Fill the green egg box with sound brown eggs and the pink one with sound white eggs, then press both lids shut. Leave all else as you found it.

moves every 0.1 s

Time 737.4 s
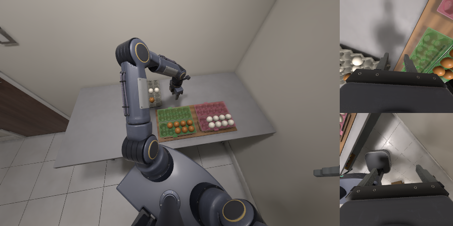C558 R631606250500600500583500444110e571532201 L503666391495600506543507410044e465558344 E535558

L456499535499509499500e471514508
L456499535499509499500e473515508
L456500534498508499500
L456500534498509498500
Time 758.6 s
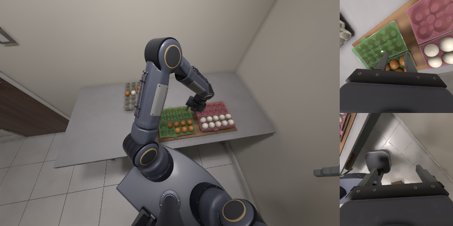C558 R631606250500600500583500444110e570532202 L528665357480598509590522462044e492551333 E535558

L452499534500491500500
L452500533500491501500
L451500534501491501500
L453500533501492500500
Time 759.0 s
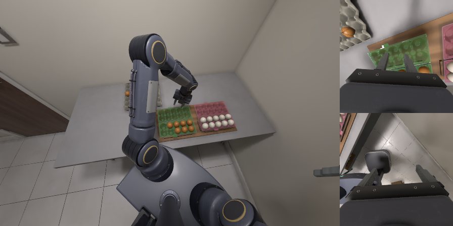C558 R631606250500600500583500444110e571532202 L509666371478597506594523474044e480550335 E535558

L452499533500492500500
L451499534500491500500
L452499534500491500500
L452499534500491500500
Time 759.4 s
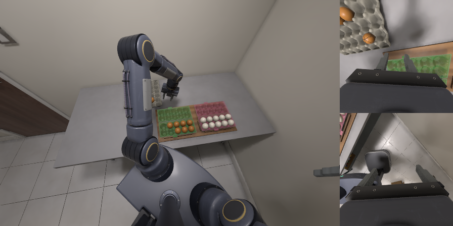C558 R631606250500600500583500444110e571532201 L489666385478597503596522486044e471552338 E535558

L452499533500492500500e479510510
L452500533501492500500e479512510
L452500534501491500500e481514511
L452499534500491501500
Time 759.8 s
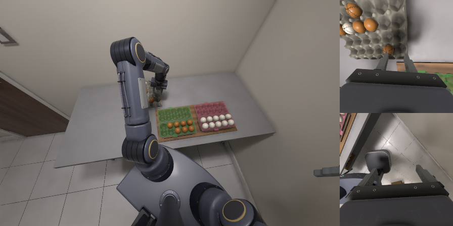C558 R631606250500600500583500444110e571532201 L469665398478598501597522498044e462556342 E535558

L451499534500491501500
L452500533501491500500
L456504531501491500500
L460508528500491500500
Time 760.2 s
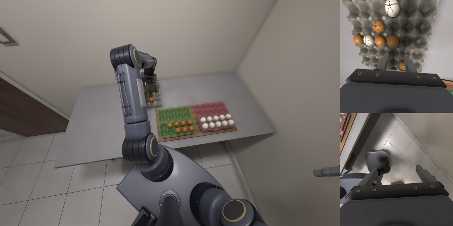C558 R631606250500600500583500444110e571532201 L450667412478597497597523510044e456564347 E535558

L472513519500493500500
L484514510501496500500
L494510504501498500500
hold
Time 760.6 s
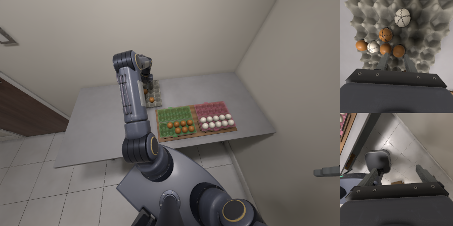C558 R631606250500600500583500444110e571532201 L444672416478598496596522516044e454572352 E535558

hold
hold
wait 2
L501499498
hold
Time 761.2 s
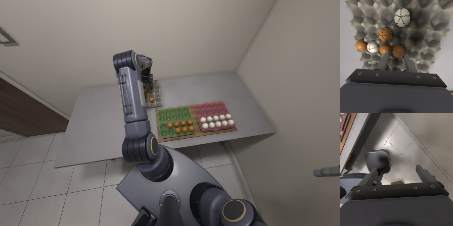C558 R631606250500600500583500444110e571532201 L444672416478597496596522516044e454572352 E535558

hold
hold
L500506499
L499514499
L499518499
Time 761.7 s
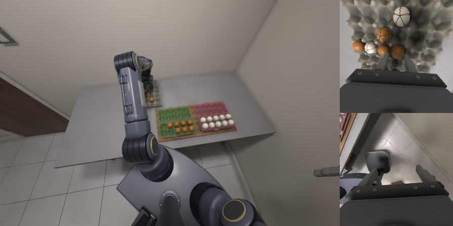C558 R631606250500600500583500444110e571532201 L444675416478597496596522516044e454574352 E535558

L499517499
L499512499500500501500
L499507499
hold
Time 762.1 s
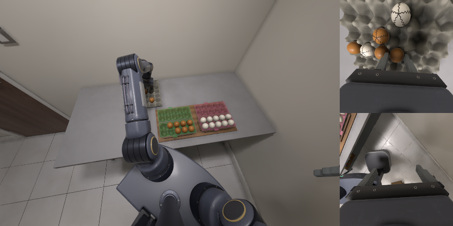C558 R631606250500600500583500444110e571532201 L443680416477597496596523516044e455577354 E535558

hold
L500499499500500500497
hold
hold
L500499499501500500497
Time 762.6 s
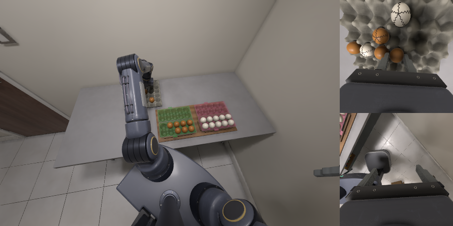C558 R631606250500600500583500444110e571532201 L444680416477597496596523516041e455577354 E535558

hold
L500499499500500500497
hold
hold
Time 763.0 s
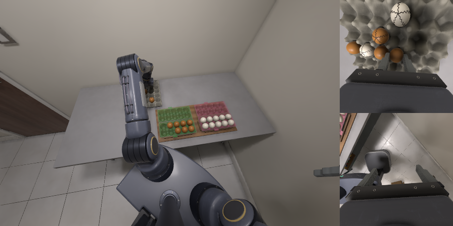C558 R631606250500600500583500444110e571532201 L444680416477597496596523516038e455577354 E535558

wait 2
L500496499
L500493499
L500485499
L500477498
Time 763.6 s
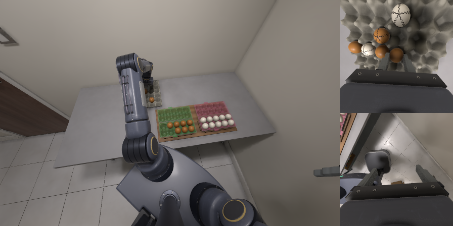C558 R631606250500600500583500444110e571532201 L444678416477597496596523516038e455576353 E535558

L501463497500502500500
L504453493500504500500
L511457481500507500500e496465477
L518469468500510500500
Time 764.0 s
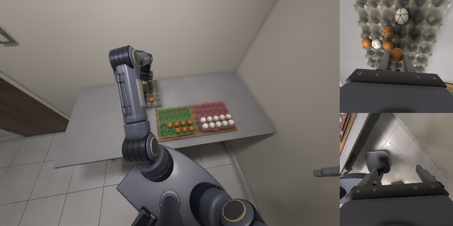C558 R631606250500600500583500444110e571532201 L446661412477597498597523511038e454564346 E535558

L523485458500512500500
L528494453500513500500
L529499450499512500500
L529500451499511499500
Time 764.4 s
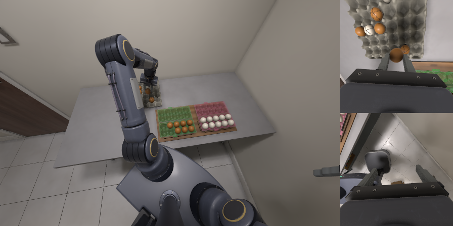C558 R631606250500600500583500444110e571532202 L457658394477597502597523493038e455551335 E535558

L529501449499510499500
L529500449500510500500
L529500449500511500500
L529500449500511500500
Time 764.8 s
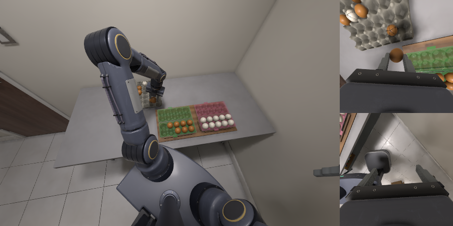C558 R631606250500600500583500444110e571532202 L469658374478597506595523479038e457543325 E535558

L529501450499511500500
L529501450499510500500
L529501449499510499500
L530501448500511499500
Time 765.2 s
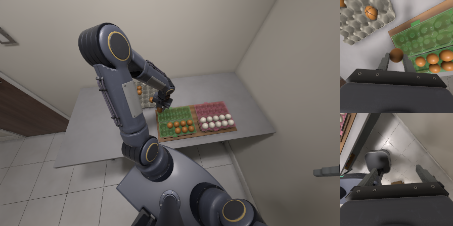C558 R631606250500600500583500444110e571532202 L482659354479597508591523464038e459539319 E535558

L530501448500511500500
L529501450499511500500
L527503454499512500500e513500501
L523505459499511499500e517502505
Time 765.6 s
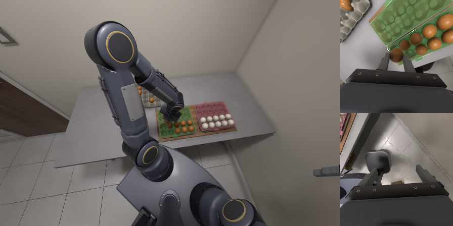C558 R631606250500600500583500444110e571532202 L494660334481597512583523450038e464537317 E535558

L517509469499508499500e521503508
L511511480499505500500e522504509
L505509490e513505507
Le504502503
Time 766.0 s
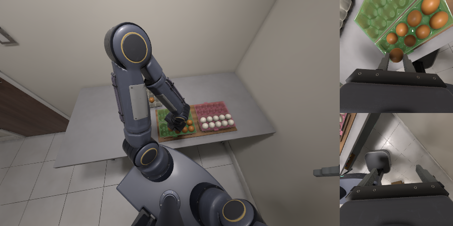C558 R631606250500600500583500444110e571532202 L500664324481597513579523443038e472539320 E535558

hold
hold
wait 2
L499500500
L498500500
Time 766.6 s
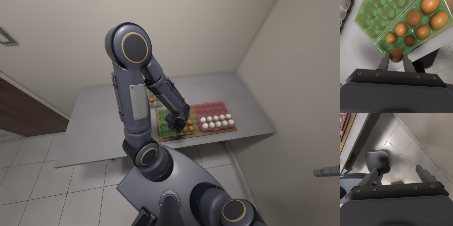C558 R631606250500600500583500444110e571532202 L500664324482598513579522443038e472539320 E535558

hold
hold
hold
L499507500
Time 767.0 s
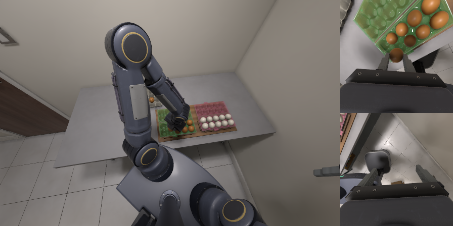C558 R631606250500600500583500444110e571532202 L500664325482598513579522443038e472539321 E535558

L499515500
L500524500501500499500
L500530500
L499528500
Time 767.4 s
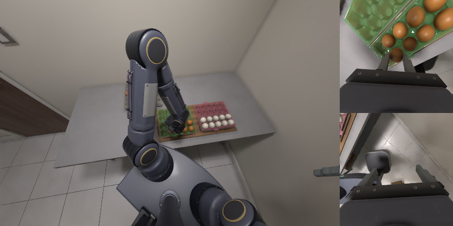C558 R631606250500600500583500444110e571532202 L500675325482598513579522443037e482544327 E535558

L499521500500500500506
L499510500
L499503499
hold
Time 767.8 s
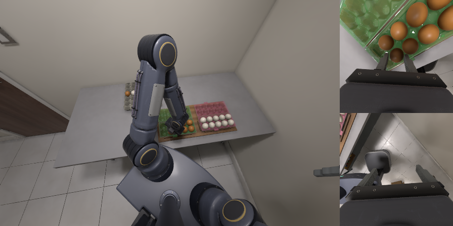C558 R631606250500600500583500444110e571532202 L499679325482597513579522443043e488548330 E535558

hold
hold
L499491500
L498480502
L491470510500497500500
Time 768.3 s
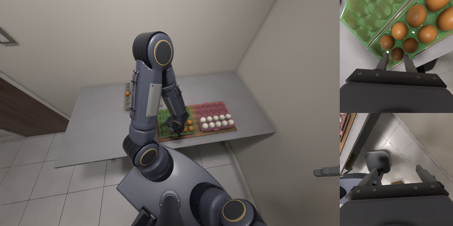C558 R631606250500600500583500444110e570532202 L499675325482597513579522443043e483545328 E535558

L483468520500494500500
L476476531500490500500
L471488538500487500500
L468497542500487501500
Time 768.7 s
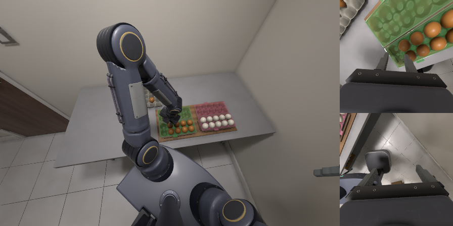C558 R631606250500600500583500444110e571532202 L491665337481598511586522454043e466539322 E535558

L466499544500489501500
L464500546500489500500
L464500546501489500500
L465499546501490500500
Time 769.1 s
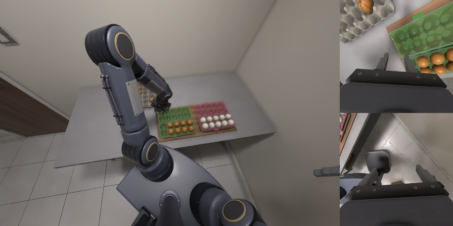C558 R631606250500600500583500444110e571532202 L476666355479598507592522468043e459541323 E535558

L466499545501490500500
L465499545500490500500
L465500545500490501500
L465499546501490501500e489516518
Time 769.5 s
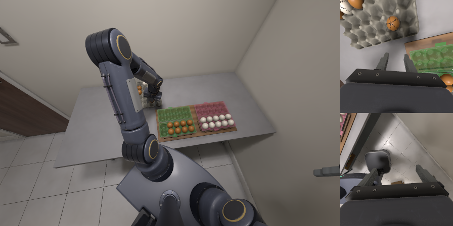C558 R631606250500600500583500444110e571532202 L462665374478598504596522482043e455546329 E535558

L466499544501490500500
L465499545501489500500
L466500545500489500500
L466500546500489500500
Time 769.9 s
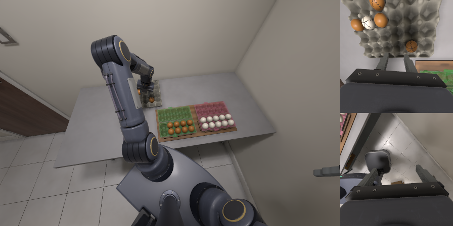C558 R631606250500600500583500444110e571532202 L447665393478597500597522497043e451554337 E535558

L467500544501489500500
L468503541501489501500
L473508535501490501500
L481513525501492500500
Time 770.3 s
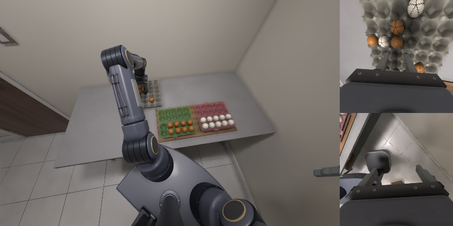C558 R631606250500600500583500444110e571532201 L434667410478597497597523512043e449566347 E535558

L489514514501495500500
L496509505
L499503501
hold
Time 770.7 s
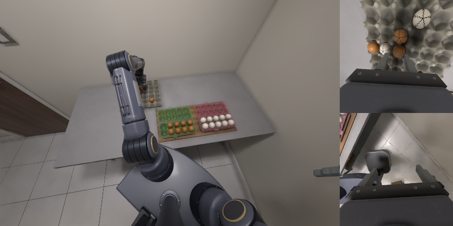C558 R631606250500600500583500444110e571532201 L431672414478597496596522516043e448572350 E535558

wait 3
L501498499
hold
hold
L500499498
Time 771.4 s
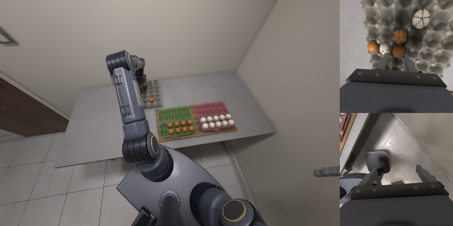C558 R631606250500600500583500444110e571532201 L432671414478597497596523516043e448572350 E535558

hold
L500500499
L500507499
L499514499
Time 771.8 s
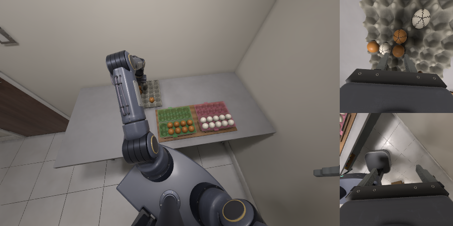C558 R631606250500600500583500444110e571532201 L432672414478597497596523516043e448572350 E535558

L498519499
L499518499500500500500
L500513498
L500506499
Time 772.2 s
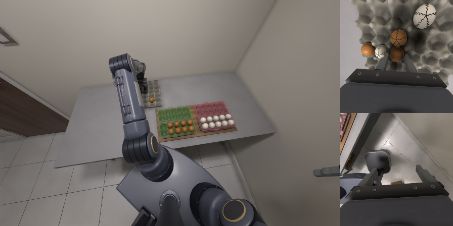C558 R631606250500600500583500444110e571532201 L432680413478597496596523516043e448576352 E535558

L500502499
hold
hold
L500499499500500500497
hold
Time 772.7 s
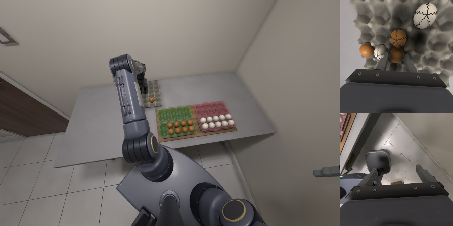C558 R631606250500600500583500444110e571532201 L431681414478597496596523516043e448577353 E535558

hold
hold
L500499499500500500497
hold
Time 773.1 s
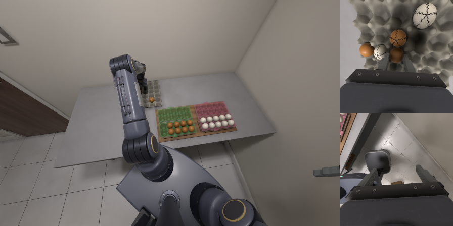C558 R631606250500600500583500444110e571532201 L431681414478597496596523516038e448577353 E535558

L500499499500500500497
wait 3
L500496499
L500492499
L500485499
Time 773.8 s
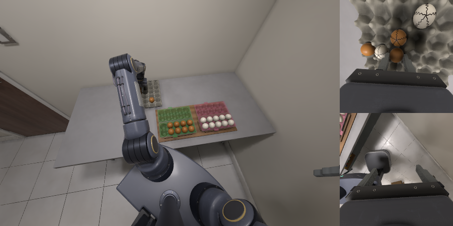C558 R631606250500600500583500444110e571532201 L432679413478597496596523516038e448576352 E535558

L500477499
L501462497500502500500
L504451492500505500500
L512456480500509500500
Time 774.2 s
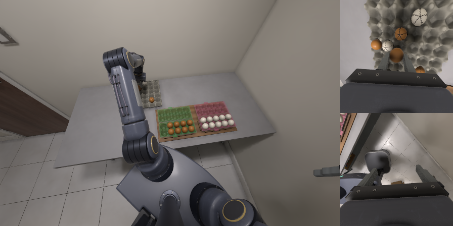C558 R631606250500600500583500444110e571532201 L433663412478597497597523512038e449567347 E535558

L521470469500512500500e499463471
L527485459500513500500
L531494453500514500500
L532499451500513500500
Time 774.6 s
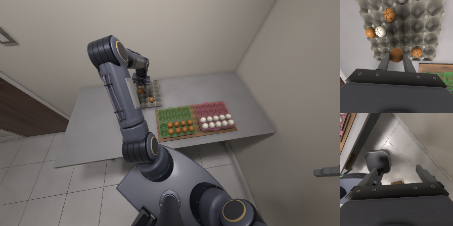C558 R631606250500600500583500444110e571532201 L444658395477597502597523493038e449553335 E535558

L533500450499512500500
L532501450499512500500
L532501450500512499500
L532501451500512499500
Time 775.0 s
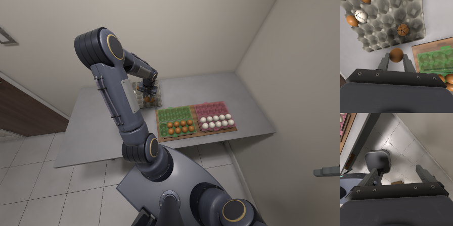C558 R631606250500600500583500444110e571532202 L458658375478597506595523476038e451543324 E535558

L533501451499512500500
L533501450499512500500
L532501451500511500500
L533501449500512499500
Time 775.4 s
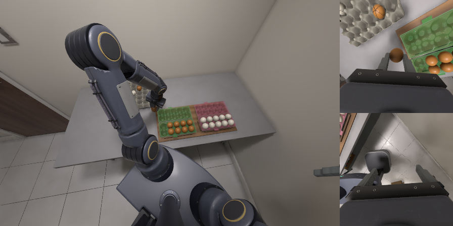C558 R631606250500600500583500444110e571532202 L472659355479597510589523461038e453538317 E535558

L531501452499512500500
L529503454499513500500
L526505461500512500500
L520509470500509499500
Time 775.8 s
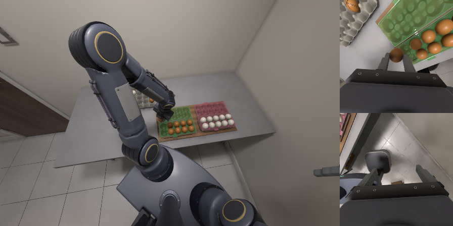C558 R631606250500600500583500444110e571532202 L484661338481597513581523445038e457537314 E535558

L512512481499505499500
L505509490
Le502503507
L499499499500500500500
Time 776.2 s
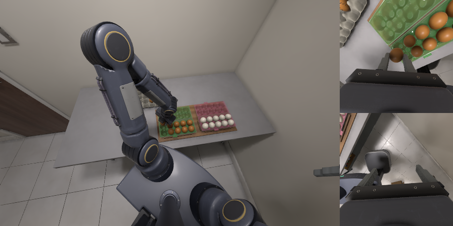C558 R631606250500600500583500444110e571532202 L486664334482598513579522443038e460538318 E535558

L499499500
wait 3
L499500499
hold
L499500500
L499500500
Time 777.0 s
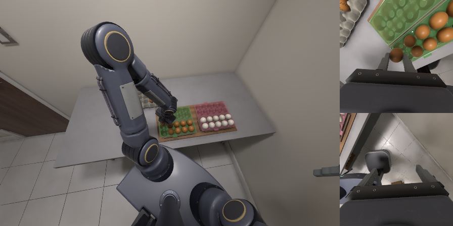C558 R631606250500600500583500444110e571532202 L486664334482598513579522443038e460538319 E535558

hold
hold
L499507499
L499515499
